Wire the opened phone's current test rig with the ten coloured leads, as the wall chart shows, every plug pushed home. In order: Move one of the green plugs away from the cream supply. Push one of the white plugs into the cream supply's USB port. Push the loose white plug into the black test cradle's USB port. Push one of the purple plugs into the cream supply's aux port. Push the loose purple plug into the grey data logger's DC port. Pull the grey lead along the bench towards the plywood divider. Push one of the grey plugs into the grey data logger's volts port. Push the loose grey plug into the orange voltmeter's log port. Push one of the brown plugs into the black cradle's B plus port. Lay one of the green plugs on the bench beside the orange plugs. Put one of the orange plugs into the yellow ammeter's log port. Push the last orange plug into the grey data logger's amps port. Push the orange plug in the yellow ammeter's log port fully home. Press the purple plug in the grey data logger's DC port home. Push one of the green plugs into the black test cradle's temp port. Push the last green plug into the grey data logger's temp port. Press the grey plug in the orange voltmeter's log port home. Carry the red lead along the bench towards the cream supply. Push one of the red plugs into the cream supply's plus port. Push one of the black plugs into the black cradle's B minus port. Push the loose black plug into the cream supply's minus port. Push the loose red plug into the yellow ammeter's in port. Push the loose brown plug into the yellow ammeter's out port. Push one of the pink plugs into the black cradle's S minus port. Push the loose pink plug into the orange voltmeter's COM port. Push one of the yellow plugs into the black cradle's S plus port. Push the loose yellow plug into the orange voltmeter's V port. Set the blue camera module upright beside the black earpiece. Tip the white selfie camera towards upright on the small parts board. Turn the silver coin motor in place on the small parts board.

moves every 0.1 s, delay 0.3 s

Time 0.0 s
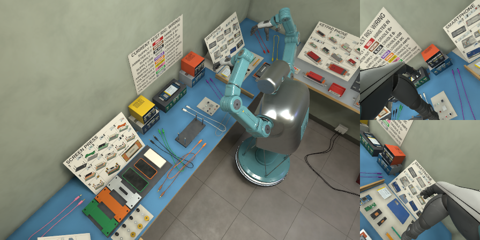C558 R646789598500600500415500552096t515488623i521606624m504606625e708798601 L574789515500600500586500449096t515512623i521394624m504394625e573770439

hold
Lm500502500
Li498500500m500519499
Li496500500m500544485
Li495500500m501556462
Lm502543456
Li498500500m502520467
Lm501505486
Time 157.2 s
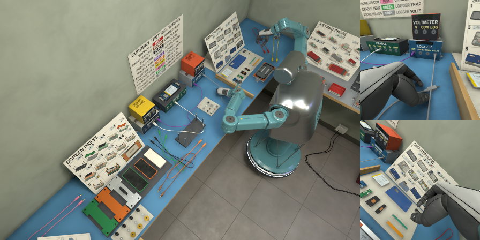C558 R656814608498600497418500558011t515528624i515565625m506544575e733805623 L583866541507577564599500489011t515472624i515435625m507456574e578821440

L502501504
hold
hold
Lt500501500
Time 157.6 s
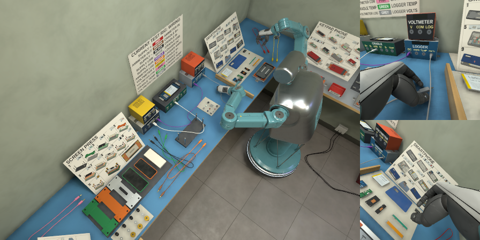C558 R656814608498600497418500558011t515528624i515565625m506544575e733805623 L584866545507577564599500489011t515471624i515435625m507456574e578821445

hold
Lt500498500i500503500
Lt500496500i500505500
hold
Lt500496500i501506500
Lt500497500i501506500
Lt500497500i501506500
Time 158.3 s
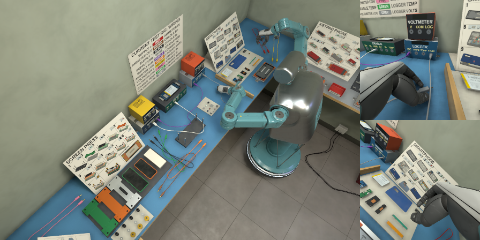C558 R656814608498600497418500558011t515528624i515565625m506544575e733805623 L585866545507577564599500489007t516469624i515438626m507456574e578821445

Lt499496500i500506500
Lt499498499i500505498
Lt500489497i502513496m500500498
Lt501482494i503519492m500500497
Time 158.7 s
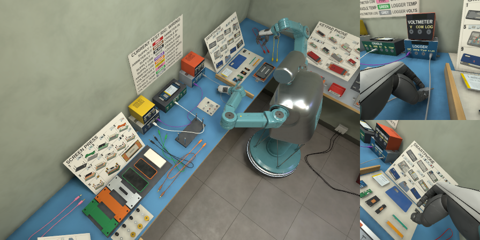C558 R656814608498600497418500558011t515528624i515565625m506544575e733805623 L585866545507577564599500489002t516466624i516443626m507456574e578821445

Lt501485496i503515495m500500497
Lt501483495i503516494m500500497
Lt501486496i503514495m500500497
Lt501484495i503517494m500500497
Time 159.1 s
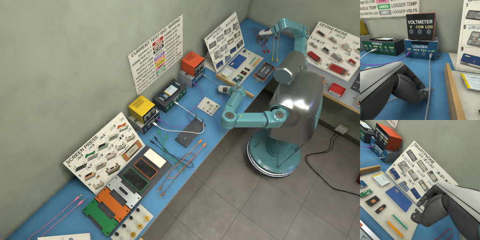C558 R656814608498600497418500558011t515528624i515565625m506544575e733805623 L585866545507577564599500489000t516466624i516445626m507456571e578821445

L499500499t501482494i503519493m500500497
L499499494t501480493i502521491m500500497
L499497489t501482494i497518492m500500497
L496492487501497500500t502485495i493514494m500500497
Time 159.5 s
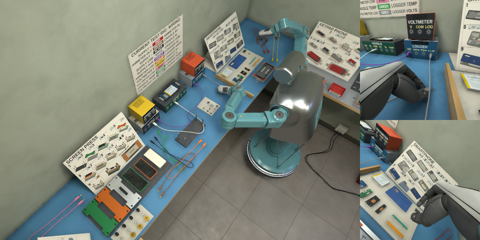C558 R656814608498600497418500558011t515528624i515565625m506544575e733805623 L585866545507577564599500489000t516465625i519445626m507456568e578821445

L493486490502493500500t505487496i500515494
L489478498503488500500t504490497i502511496m500499498
L486473505503483500500
L484471512503479500500
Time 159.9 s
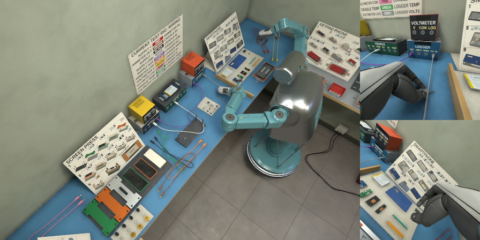C558 R656814608498600497418500558011t515528624i515565625m506544575e733805623 L583864541505576565600500492000t512465624i516445626m507456564e578820441

L483471516503477501500t503488497i502512496e502481539
L484472518502477501500t503486496i502514495
L485473519501477501500t503488497i502512496
L485474520501476500500t503489497e512482546
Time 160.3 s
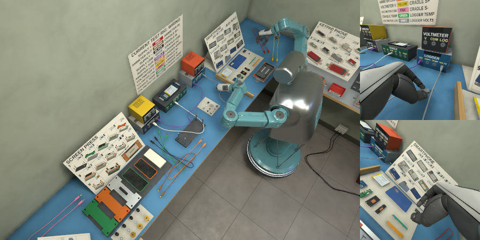C558 R656814608498600497418500558011t515528624i515565625m506544575e733805623 L577853544488573567598500517001t513466625i516445626m507455563e578814452

L484475522500476500500t503487496i502513495e518474546
L483477523498477499500t503485496i503515495e523471545
L482479524497479498500t503483495i503517494e526476544
L481484523497482497500t503482494i503519493
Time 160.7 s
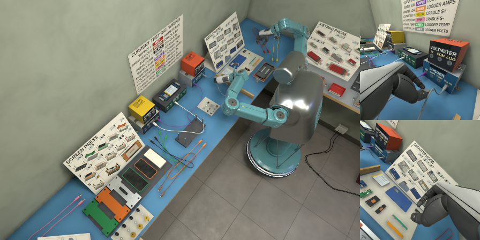C558 R656814608498600497418500558011t515528624i515565625m506544575e733805623 L569841551466572561587499550000t513466625i516445626m507455563e583805471

L482488521497486498500t503480493i502521491
L484496516498491499500t504479493i503522491
L488501512
L492502506500499500500
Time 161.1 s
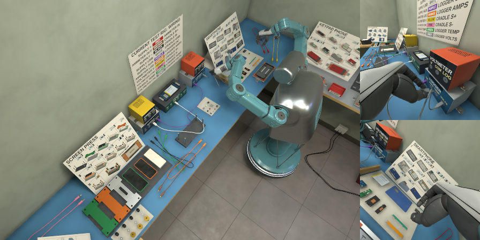C558 R656814608498600497418500558011t515528624i515565625m506544575e733805623 L561833561453576546569499572000t513465625i517445627m507455563e594799488

Lt504482494i503519493
Lt503487496i502514495
Lt503489497i502512496
hold
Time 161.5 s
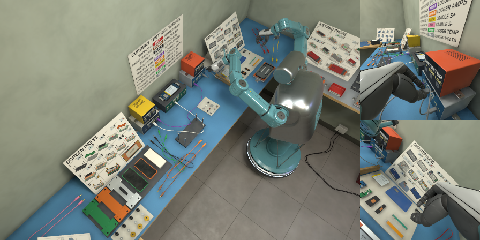C558 R656814608498600497418500558011t515528624i515565625m506544575e733805623 L557833565451577541564500577000t513465625i516445626m507455563e597800493

hold
L499499500498498498500
L497498499496496495500
L497498500497496496500
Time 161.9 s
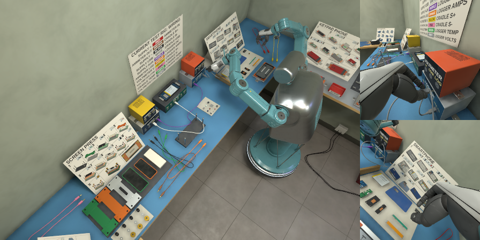C558 R656814608498600497418500558011t515528624i515565625m506544575e733805623 L557833565451577542565500576000t513466625i516445626m507455563e597800493

L498499501
L498500502
L497500502
L497500503
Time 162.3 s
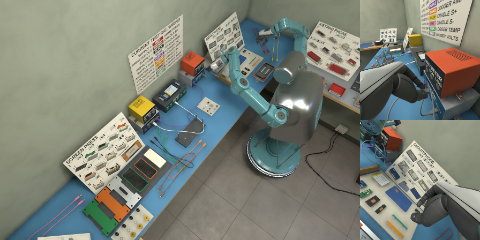C558 R656814608498600497418500558011t515528624i515565625m506544575e733805623 L556833565453580536561500579000t513466625i516445626m507455563e599800496

L497500503
L497500503
L496500503
hold
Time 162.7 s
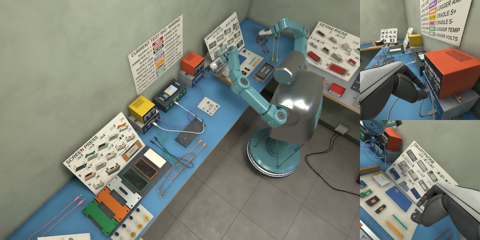C558 R656814608498600497418500558011t515528624i515565625m506544575e733805623 L555833566453580536561500579000t513466625i516445626m507455563e600801497

hold
hold
L503500497
L506500494
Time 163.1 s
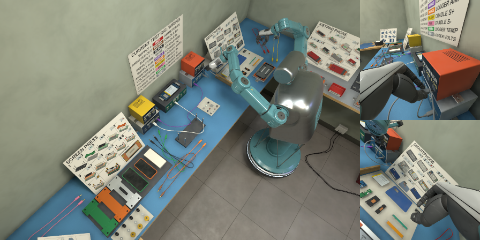C558 R656814608498600497418500558011t515528624i515565625m506544575e733805623 L553833567453580536561500579000t513466625i516445626m507455563e601801498

L507499493
L507500494
L505500497
L502500499
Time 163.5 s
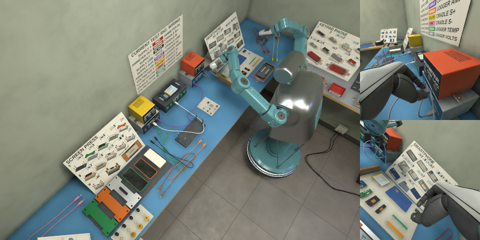C558 R656814608498600497418500558011t515528624i515565625m506544575e733805623 L555833565453580537561500579000t513466625i516445626m507455563e599800496

hold
hold
L499500500500496499500
L499500501499492499500
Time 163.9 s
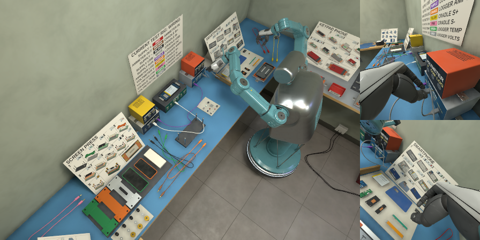C558 R656814608498600497418500558011t515528624i515565625m506544575e733805623 L557833564453580537561500579000t513466625i516445626m507455563e598800495

L499501502499490500500
L499501501500490500500
L499500500500494500500
hold
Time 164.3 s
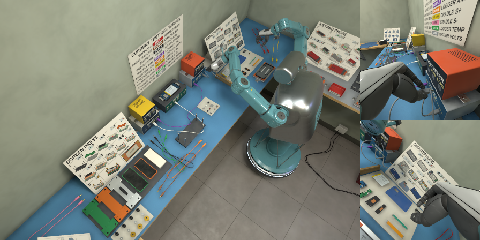C558 R656814608498600497418500558011t515528624i515565625m506544575e733805623 L556833564451581532555500584000t513466625i516445626m507455563e602801500

hold
hold
hold
hold
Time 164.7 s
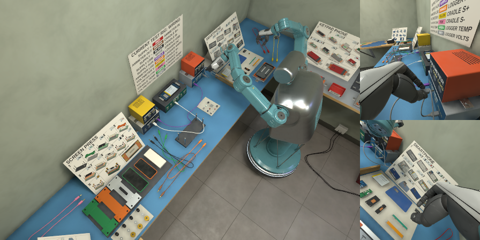C558 R656814608498600497418500558011t515528624i515565625m506544575e733805623 L556833564449581529549500587000t513466625i516445626m507455563e604802502

hold
hold
L503501495499503499500
L507501489497508497500
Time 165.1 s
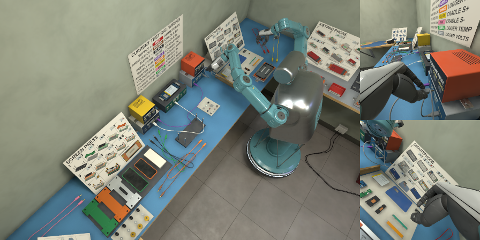C558 R656814608498600497418500558011t515528624i515565625m506544575e733805623 L556833564449581529549500587000t513466625i516445626m507455563e604802502

L511502482495513494500t501487496i502513496
L514503477494517491500t502485496i503515495e478483463
L515504475491517489500t502484495i503517494e485478464
Re500499500 L515506476489516488500t503482494i503518493e494477472
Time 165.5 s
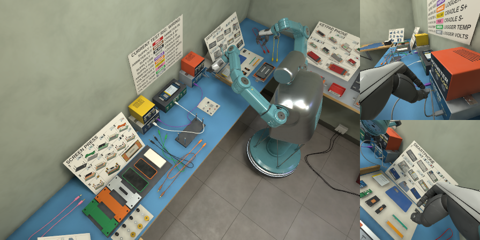C558 R656814608498600497418500558011t515528624i515565625m506544575e733805623 L559834560455584531558501582000t513466625i516445627m507455563e598800495

L514509481486512486500t504480493i503520492e500484485
L511511485484509485500t504478492i503521491e502493496
L508512488483506485500e505497506
L508512489482505486500t504481494i503519493e508498511
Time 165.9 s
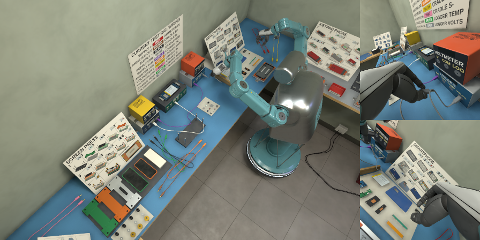C558 R656814608498600497418500558011t515528624i515565625m506544575e733805623 L566837550476594525575501566000t512465625i516446626m507455563e594791483

L509512490482504486500t504487496i501513495e510499514
L507512491483504487500t505489497i498511496e509501514
L506509493487503489500t504494499i496502499
L505507495491502492500t506492498i499504498
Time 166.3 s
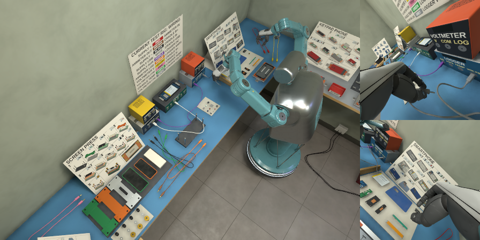C558 R656814608498600497418500558011t515528624i515565625m506544575e733805623 L570842544498600500580501560000t512458623i522454624m507455563e597791487

L502505498495501496500t506490498i500505498m500500501e504501506
Lt506493499i500503499m500500502
Lt506492499i500503499m500500503
R500500500 L500500500t507496499i500499500m500501504
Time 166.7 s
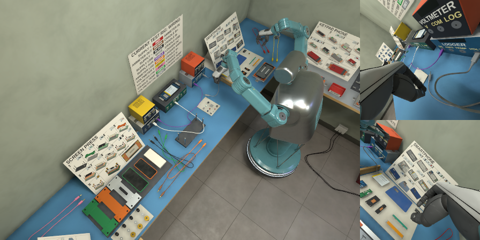C558 R656814608498600497418500558011t515528624i515565625m506544575e733805623 L573845541510598486582500557000t509459623i518455624m507455563e599792491

Lt506500501i499496501m500501505
Li500496501m500501506
Lt505500500m500500505
Li500496501m500500504
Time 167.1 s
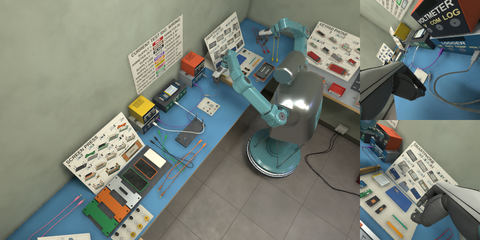C558 R656814608498600497418500558011t515528624i515565625m506544575e733805623 L573845541510598486582500557000t509459624i518453624m507456567e599791491

Lt505500500
Lt505499500i500497501
hold
Lt504498500
hold
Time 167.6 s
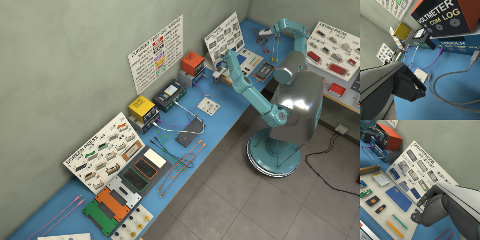C558 R656814608498600497418500558011t515528624i515565625m506544575e733805623 L573845541510598486582500557000t510459624i518451625m507456573e599791491

hold
Lt504499500
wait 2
Li500498500
hold
Lt503500500i500497501
Lt503500500i500496501
hold
Lt503498499i500499500m500500499
Lt503499499i500498500
hold
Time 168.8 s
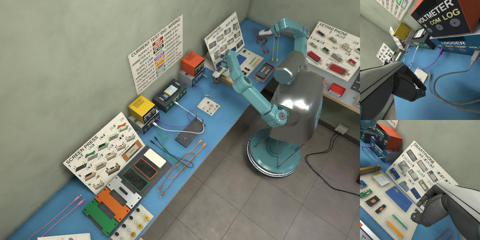C558 R656814608498600497418500558011t515528624i515565625m506544575e733805623 L573845541510598486582500557000t510460624i518451625m507456573e599791491

Lt503498499i501498500m500500499
Lt503497499m500500498
L500501499500499501500
L499502496503496504500t503503500i500492501m499500500
L498504492506492508500t503511501i499484502m500500502
L497506488510487514500t502514501i498479502m500500504
